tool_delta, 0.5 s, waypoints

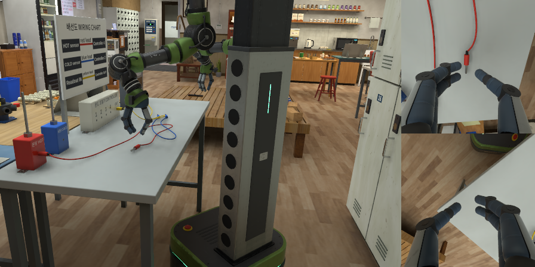R 43 329 1893, 0 100 0, -66 0 -75, 25, tips 0 -22 146, 12 20 147, -12 20 147. L -222 361 1140, -1 100 -3, 93 0 -37, 25, tips 0 21 145, 12 -20 146, -12 -20 146. Base. Camera 437, 1 31 95, 100 -3 0

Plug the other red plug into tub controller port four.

R500500500500500500499t500500500i500500500m500500500 L510496559501501495501t500500500i500500500m500500500 B500500500
